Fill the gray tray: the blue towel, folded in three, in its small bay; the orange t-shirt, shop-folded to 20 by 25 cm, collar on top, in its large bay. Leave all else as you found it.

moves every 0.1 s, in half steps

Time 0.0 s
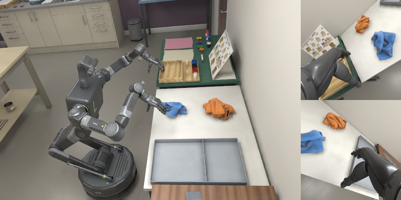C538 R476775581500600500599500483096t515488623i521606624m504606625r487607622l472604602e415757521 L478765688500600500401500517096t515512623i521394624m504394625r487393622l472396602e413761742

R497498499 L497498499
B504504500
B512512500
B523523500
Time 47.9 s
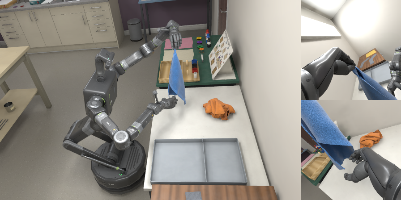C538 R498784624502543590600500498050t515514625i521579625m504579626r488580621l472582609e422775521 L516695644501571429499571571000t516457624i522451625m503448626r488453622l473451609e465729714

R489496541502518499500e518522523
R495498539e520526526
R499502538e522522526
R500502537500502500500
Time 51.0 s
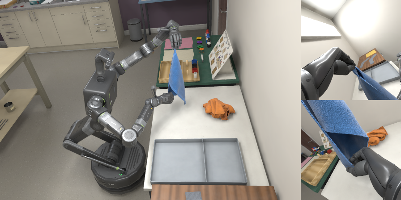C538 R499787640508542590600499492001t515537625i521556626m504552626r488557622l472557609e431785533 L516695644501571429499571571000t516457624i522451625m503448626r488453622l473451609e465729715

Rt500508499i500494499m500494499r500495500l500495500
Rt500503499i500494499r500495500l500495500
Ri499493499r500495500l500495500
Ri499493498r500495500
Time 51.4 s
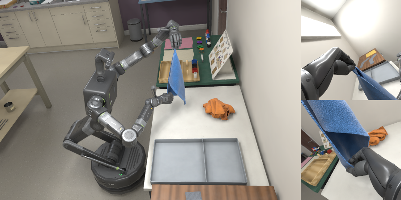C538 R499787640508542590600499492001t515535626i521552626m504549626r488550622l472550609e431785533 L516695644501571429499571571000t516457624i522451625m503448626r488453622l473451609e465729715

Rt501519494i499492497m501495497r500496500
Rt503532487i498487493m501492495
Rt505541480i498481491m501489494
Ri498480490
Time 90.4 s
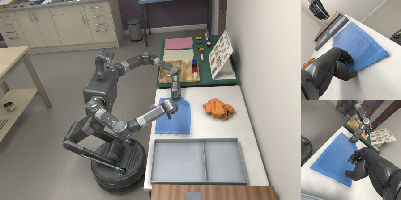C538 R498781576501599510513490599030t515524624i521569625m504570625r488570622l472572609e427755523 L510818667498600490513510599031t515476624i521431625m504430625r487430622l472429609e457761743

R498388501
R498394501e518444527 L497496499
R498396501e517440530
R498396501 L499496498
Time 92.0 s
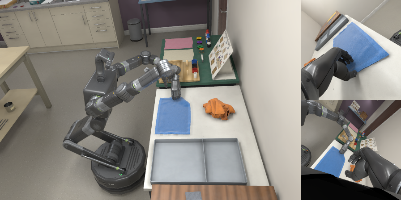C538 R498718576501599510513490599030t515524624i521569625m504570625r488570622l472572609e436715559 L510817667499599490513510599031t515476624i521431625m504430625r487430622l472429609e457760743

hold
hold
hold
hold
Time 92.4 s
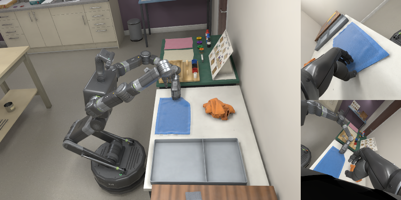C538 R498718576501599510513490599030t515524624i521569625m504570625r488570622l472572609e436715559 L510817667499600490513510599031t515476624i521431625m504430625r487430622l472429609e457760743

R495496498 L499496498
hold
L500496500
R494498501 L498496501
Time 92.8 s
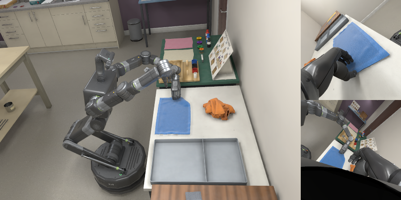C538 R498718576501599510513490599030t515524624i521569625m504570625r488570622l472572609e437714561 L510817667499600490513510599031t515476624i521431625m504430625r487430622l472429609e457760742

hold
hold
R496500500
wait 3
R494500502 L499496498
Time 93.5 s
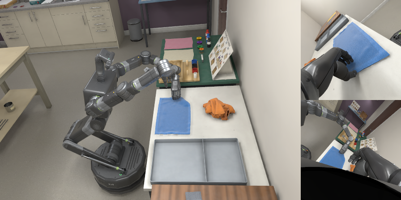C538 R498718576501599510513490599030t515524624i521569625m504570625r488570622l472572609e437714561 L510817667499600490513510599031t515476624i521431625m504430625r487430622l472429609e457760743

R493504503500502500500 L499494498500498500500
R493508503 L501492497
R494512502500504500500 L502492499502496499500
R496516506 L502494499
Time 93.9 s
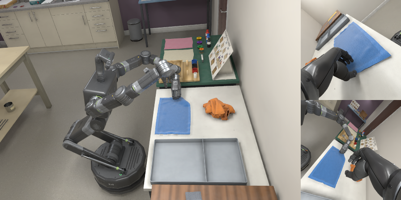C538 R498720577501600510515490598030t515524624i521569625m504570625r488570622l472572609e435716553 L511816667499600491511509599031t515476624i521431625m504430625r487430622l472429609e457760742

R495522509498502501500 L502496499
R493526509498502501500 L502496499502498499500
R493530509 L502494499502496499500
R493534509500504500500 L502492499
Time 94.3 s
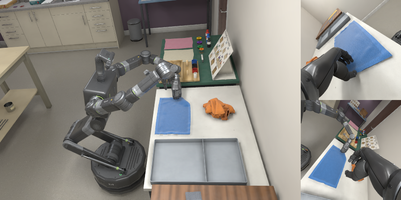C538 R497725579501600508516491598030t515524624i521569625m504570625r488570622l472572609e433720545 L511815667499600492510508599031t515476624i521431625m504430625r487430622l472429609e458759742

R493538509 L504492498
R492542512500504500500 L504492498502498499500
R493548514e490522467 L504494500502496499500
R492552517498502501500e489526470 L504494500
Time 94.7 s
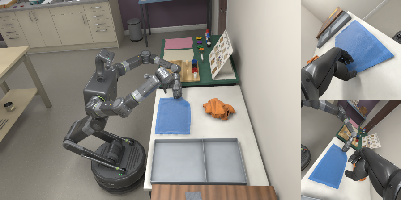C538 R497734582501600508518492598030t515524624i521569625m504570625r488570622l472572609e431725538 L513815667499600492508508599031t515476624i521431625m504430625r487430622l472429609e458759742

R492556517498502501500e490528472 L506494499500496500500
R494560516499504498500 L506494498
R494564516500504500500 L506494498503498501500
R493566518 L506492498502498499500
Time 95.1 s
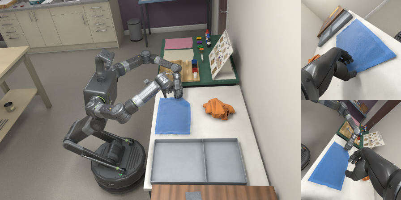C538 R496747585501600507521493598030t515524624i521569625m504570625r488570622l472572609e429731532 L514814667499600493506507600031t515476624i521431625m504430625r487430622l472429609e458759741

R491568519500502500500 L506492499502498499500
R492572521497502499500e494528481 L505494502502496499500
R492576521498504501500e492528482 L507494501
R492580521e496530484 L506494499502496499500
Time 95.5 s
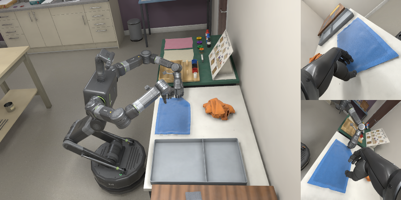C538 R494762589501600506523494597030t515524624i521569625m504570625r488570622l472572609e427737527 L516813667500600494504506600031t515476624i521431625m504430625r487430622l472429609e459758740

R492584521500502500500 L506494499
R492586523499502498500 L506492499502498499500
R491588524499504498500 L507492501502498499500
R491590524e501534493 L508492499
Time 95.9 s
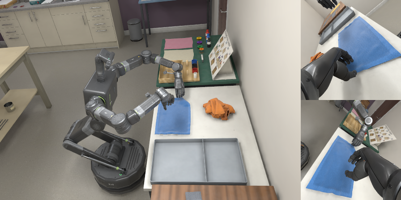C538 R493777593501600505524495597030t515524624i521569625m504570625r488570622l472572609e427745524 L517812667500600495502505600031t515476624i521431625m504430625r487430622l472429609e460757739

R491592524498502501500e503532497 L508492499500496500500
R491596524498502501500e506534499 L508492499
R489600526e510538502 L507494501503496501500
R491602525500504500500 L509494501
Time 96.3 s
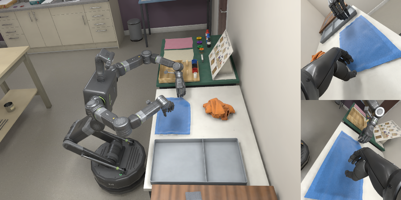C538 R492797598501600504525496597030t515524624i521569625m504570625r488570622l472572609e428751524 L519811667500600496500504600031t515476624i521431625m504430625r487430622l472429609e460757738

R491602525 L509492501502498499500
R489604526500504500500 L508492499502498499500
R490604528e514542513 L508492499502496499500
R490608528497502499500 L508492499
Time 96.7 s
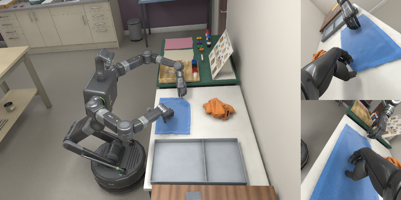C538 R490818603500600504528496596030t515524624i521569625m504570625r488570622l472572609e430760525 L522810667500600497498503600031t515476624i521431625m504430625r487430622l472429609e461756737

R490610528497502499500 L509494501
R501500502502500499500t499500500i500502500m500501500r500501500l501501500 L497500499
Rt500499500 L493500499
hold
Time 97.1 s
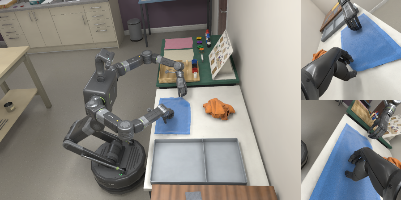C538 R490819605501600504528496596032t515523624i521570625m504570625r488571622l473573609e430761526 L522810667500600497498503600031t515476624i521431625m504430625r487430622l472429609e461756736

hold
hold
R497488499 L499488503
R497478499 L500478504
R497462499t500501500 L501468506
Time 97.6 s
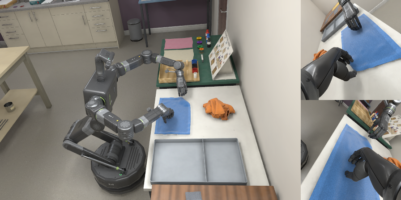C538 R490818605501600504528496596033t515522624i521571625m504570625r488571622l473573609e430760526 L522808668500600497498503600031t515476624i521431625m504430625r487430622l472429609e461755737

R496452502 L499464507
R493448505500502500500 L499462507
R490450513498504501500 L499466507502498499500
R482454525e506466508 L501472508503496501500
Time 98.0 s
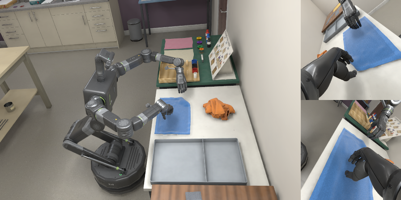C538 R489809606501600504529496596032t515523624i521571625m504570625r488571622l473573609e430756526 L522802669500600497497503600031t515476624i521431625m504430625r487430622l472429609e461753737

R474456541498504501500 L501474508503496501500
R465456556498504501500 L501476508502496499500
R459458567496504500500 L501478508502494499500
R452460581496504500500 L501482508
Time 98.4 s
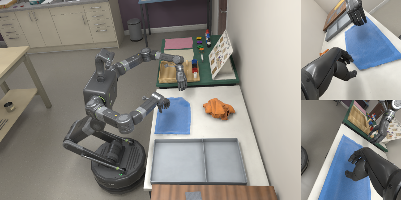C538 R484801616500600502531498595032t515523624i521571625m504570625r488571622l473573609e432748529 L523798671500600499494501600031t515476624i521431625m504430625r487430622l472429609e460751738

R448464587498504501500e525448544 L503484507502496499500
R451470579498504501500e523452543 L502488506502496499500
R462476560 L502492504e499492498
R477488534500502500500 Le499494498
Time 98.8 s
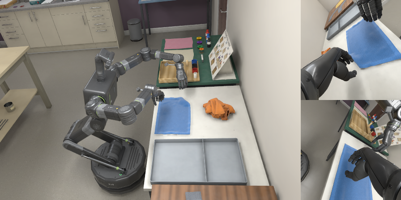C538 R475795630500600500534500594032t515523624i521571625m504570625r488571622l473573609e436739537 L524795672500600500492500600031t515476624i521431625m504430625r487430622l472429609e460750738

hold
hold
hold
hold
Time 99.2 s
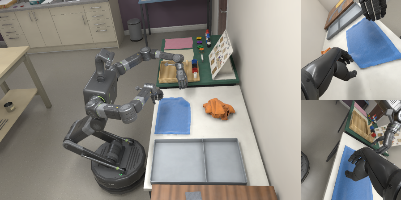C538 R474795633500600500534500594032t515523624i521571625m504570625r488571622l473573609e437738538 L524796672500600500492500600031t515476624i521431625m504430625r487430622l472429609e460749738

hold
hold
L497496499
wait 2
B504500500
B514500500
B526500500
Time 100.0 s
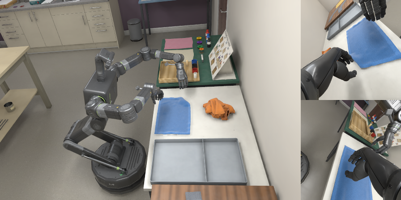C538 R475794633501600500534500594032t515523624i521571625m504570625r488571622l473573609e439738537 L525795672501600500492500600031t515476624i521431625m504430625r487430622l472429609e462749737

B532500500
R506502498 B528500500
B515500500
hold
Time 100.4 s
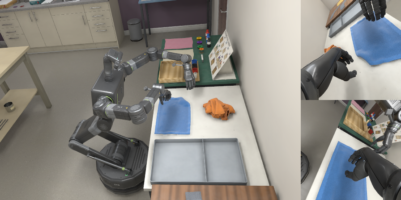C538 R489796630499600500534500594032t515523624i521571625m504570625r488571622l473573609e450738536 L539797670499600500492500600031t515476624i521431625m504430625r487430622l472429609e473749735

hold
hold
hold
hold
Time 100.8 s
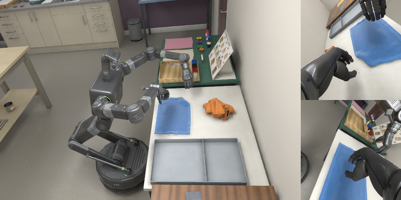C538 R485794631500600500534500594032t515523624i521571625m504570625r488571622l473573609e449738536 L535795671500600500492500600031t515476624i521431625m504430625r487430622l472429609e472749736

hold
hold
hold
hold
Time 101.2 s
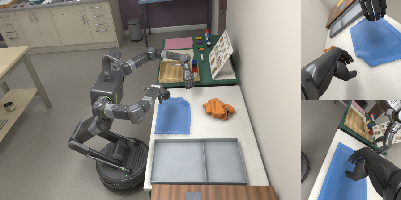C538 R486795631500600500534500594032t515523624i521571625m504570625r488571622l473573609e449738536 L536795670500600500492500600031t515476624i521431625m504430625r487430622l472429609e472749736

hold
R498502520t500502500i500499500m500498500r500498499l500498500 L496502491500502500500t500501500i500499500r500499500l501499500
R495506545500498500500t500503500m500499500 L490504482498506501500
R494512577t501510498i500496499m500498499r500498500 L487508475497508499500
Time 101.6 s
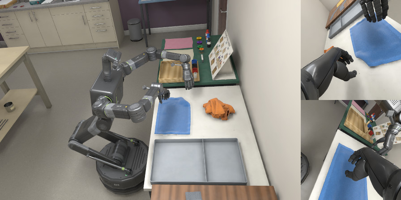C538 R486795635500600500534500594029t515525624i521570625m504569625r488570621l473572609e451738539 L536796669500600500493500600032t515477624i521430625m504430625r487430622l473428609e473749735

R494516594500498500500t500501500i500501500m500501500e543496580 L486512471496510500500l500499500
R493518601500496500500t500506499i500497500m500498500e542492593 L486516467496512500500
R493518595t499496501i500500501m500500501 L484518468496512502500
R493520586501496497500t500501500i500499500 L485518470496512502500
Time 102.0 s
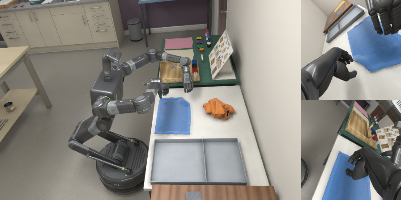C538 R485798651499600500532500595023t516530623i521568625m504568625r488569622l473571609e459737556 L534799664500600497500503600032t515477624i521430625m504430625r487429622l473427609e474752733

R494522577t500495501 L486520473496512500500
R496522567502496499500 L490520476496512500500
R497522558 L491520480497512499500
R496524547500496500500 L491522484497512499500
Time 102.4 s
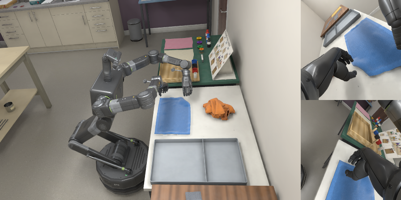C538 R485803666500600500530500596027t515526624i521568625m504568625r488569622l473571609e463740569 L532803659499600494508506600032t515477624i521430625m504430625r487429622l473427609e476755731

R495524535 L492522486496512500500
R496524521 L494524492496512500500
R497524512500498500500 L497524493496510502500
R497528503498496501500e506532508 L497526497498510501500e504512490
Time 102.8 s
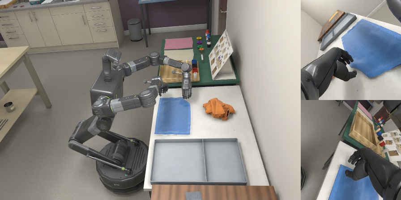C538 R484809673499600499528501596028t515525624i521568625m504568625r488569622l473571609e465743575 L531809656499600492517509598032t515477624i521430625m504430625r487429622l473427609e477759729

R498528501e507538506 L497526499498510501500
R497530499496498500500e507544506 L497528499498510501500
R498528501496498500500e506548504 L497530499498508501500
R497524499e505544507 L497524499499506498500
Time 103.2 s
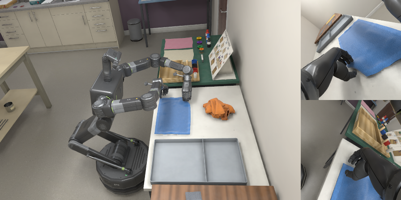C538 R484815673499600497526503597028t515525624i521568625m504568625r488569622l473571609e466751576 L531815656497599490523510597032t515477624i521430625m504430625r487429622l473427609e478761727

R497518499498500501500e503534501 L500518500499504498500
R497508499e501520502
L497502499500502500500
hold
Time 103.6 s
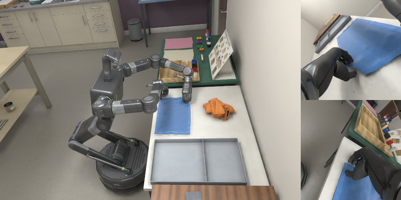C538 R484818673499600496526504596028t515525624i521568625m504568625r488569622l473571609e466756576 L531818656498599490525510596032t515477624i521430625m504430625r487429622l473427609e478763726

hold
hold
R499500498 L497500499
R497504499 L497504499
R497506497 L497506497
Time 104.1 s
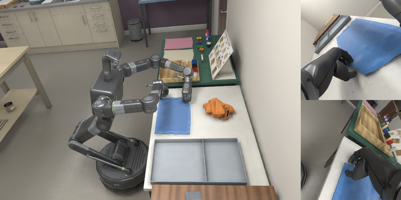C538 R484818673499600496526504596028t515525624i521568625m504568625r488569622l473571609e466756576 L531818656498599490526510596032t515477624i521430625m504430625r487429622l473427609e478763726

R497508497 L498508496
R499508498 L498508496
R499510498 L497510499
R497508499 L497510499m500499501
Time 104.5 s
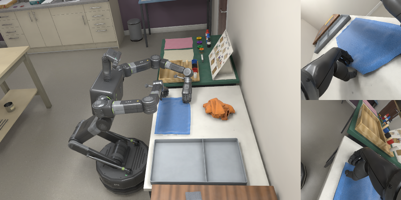C538 R484820673499600496526504596028t516525624i521568625m504568625r488569622l473571609e466757576 L531819656498599490526511596032t515477624i521430625m504430625r488429622l473427609e478764726

Rt499500500 L497508499
hold
Rt500501500
hold
Ri500501501 Li500499501m500498501
Lt500499501
R498506496t500503500i500499501m500497500r500497500l500497500 Lt500498500i500502500m500502500r500503500l500502500
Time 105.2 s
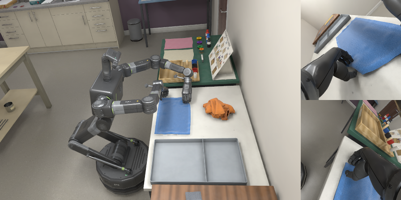C538 R484820674499600496526504596028t515524624i521567625m504568625r488569622l473571609e466757576 L531819656498599490526510596032t515477624i521429626m504430626r488429622l473427609e478764725

Rt500505500i500495500m500495500r500495500l500495500 L497506499t500495500i500506500m500505500r500505500l500505500
R499504494i500494500m500495500r500495500 L497506497t500494500i500506500m500505500r500505500
R498504490t500505500i500493500m500495500r500495500l500495500 L498504494t500495500i500506500m500505500r500505500l500505500
R498504490t500505500i500494500m500495500r500495500l500495500 L497504493t500495500i500507500m500505500r500505500l500505500
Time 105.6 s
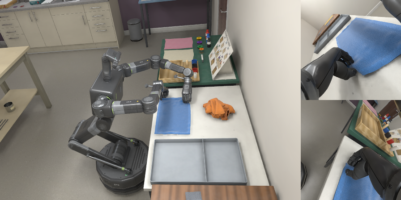C538 R484820673499600496526504596017t516529624i521561626m504562625r488562622l473565609e466757575 L531819655498599490526510596021t515472625i521436626m504436625r488436622l472433609e478764725

R496502491t500505500i500494500m500495500r500494500l500495500 L497504493t500495500i500507500m500505500r500505500l500505500
R496502491t499505500i500493500m500495500r500494500l500495500 L497502493t500495500i500507500m500505500r500505500l500505500
R498504490t499505500i500493500m500495500r500494500l500495500 L497504493t500495500i500507499m500505500r500505500l500505500
R498504490t500505500i500493499m500495500r500494500l500495500 L497504493t500494499i500508499m500504500r500505500l500505500
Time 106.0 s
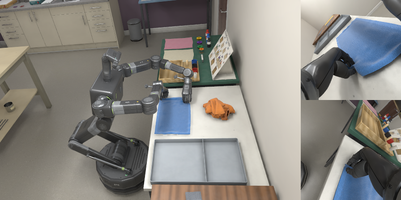C538 R484820672499600496526504596006t516534625i521554626m504557626r488556622l472559609e466757574 L531819654498599489526511596011t515468625i521443626m504442625r488442622l472439609e479764724

R498504490t499505500i500493499m500495500r500494500l500495500 L496504495t500494499i500507499m500504500r500505500l500505500
R498504490t499505500i500493498m500494500r500494499l500495500 L498504494t501494500i500506500m500504501r500505500l500505500
R498504490i499497499m500494499r500495499l500495500 L498506494i500507499m500504501r500505500l500505500
R497504488t499503499i499496499l500494500 L497506493t501499499i500502499m500505500r500505500l500506500
